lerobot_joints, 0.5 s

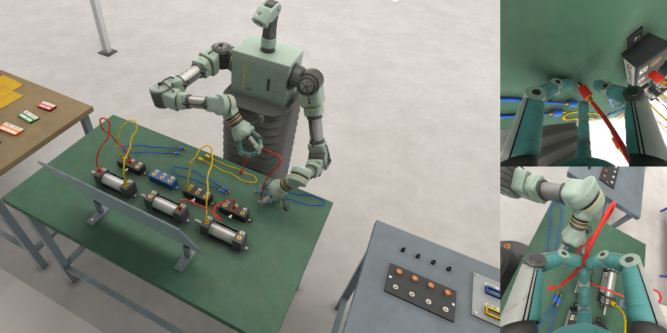R joints 85 16 -81 116 -122 65 -90, 405 152 284, 7 70 -71, 99 -10 0, 6, tips 0 -11 132, 8 6 132, -9 7 131. L joints 10 22 1 111 106 -131 -120, 412 198 30, 11 -56 -82, 98 -9 19, 36, tips 0 26 147, 23 -13 147, -23 -13 147. Torso joints 436. Base. Camera 1346 515 1234, -65 -27 -71, -44 90 6
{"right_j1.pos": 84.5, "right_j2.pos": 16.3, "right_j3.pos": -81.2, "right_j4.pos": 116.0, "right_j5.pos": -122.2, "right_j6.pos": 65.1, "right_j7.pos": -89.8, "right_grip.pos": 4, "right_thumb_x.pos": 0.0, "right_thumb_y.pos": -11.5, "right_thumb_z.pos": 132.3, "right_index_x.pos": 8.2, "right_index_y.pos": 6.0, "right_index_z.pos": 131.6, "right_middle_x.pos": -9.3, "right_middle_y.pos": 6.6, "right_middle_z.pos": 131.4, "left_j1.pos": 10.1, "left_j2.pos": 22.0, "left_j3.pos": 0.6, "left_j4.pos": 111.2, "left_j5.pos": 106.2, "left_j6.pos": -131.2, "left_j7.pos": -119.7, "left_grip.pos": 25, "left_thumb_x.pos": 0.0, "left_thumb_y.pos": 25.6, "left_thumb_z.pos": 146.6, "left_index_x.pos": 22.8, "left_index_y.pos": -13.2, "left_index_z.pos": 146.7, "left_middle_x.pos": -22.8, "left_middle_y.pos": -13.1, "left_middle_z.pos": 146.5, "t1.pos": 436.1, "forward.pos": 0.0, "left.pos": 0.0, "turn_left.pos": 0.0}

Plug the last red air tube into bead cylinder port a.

{"right_j1.pos": 84.5, "right_j2.pos": 16.3, "right_j3.pos": -81.2, "right_j4.pos": 116.0, "right_j5.pos": -122.2, "right_j6.pos": 65.1, "right_j7.pos": -89.8, "right_grip.pos": 0, "right_thumb_x.pos": 0.0, "right_thumb_y.pos": -8.4, "right_thumb_z.pos": 129.9, "right_index_x.pos": 4.6, "right_index_y.pos": 2.9, "right_index_z.pos": 129.0, "right_middle_x.pos": -5.4, "right_middle_y.pos": 3.6, "right_middle_z.pos": 128.4, "left_j1.pos": 10.1, "left_j2.pos": 21.7, "left_j3.pos": 0.1, "left_j4.pos": 111.4, "left_j5.pos": 105.8, "left_j6.pos": -131.1, "left_j7.pos": -119.4, "left_grip.pos": 13, "left_thumb_x.pos": 0.0, "left_thumb_y.pos": 16.0, "left_thumb_z.pos": 146.6, "left_index_x.pos": 14.0, "left_index_y.pos": -8.5, "left_index_z.pos": 146.7, "left_middle_x.pos": -15.4, "left_middle_y.pos": -8.8, "left_middle_z.pos": 146.5, "t1.pos": 436.1, "forward.pos": 0.0, "left.pos": -0.1, "turn_left.pos": 0.0}
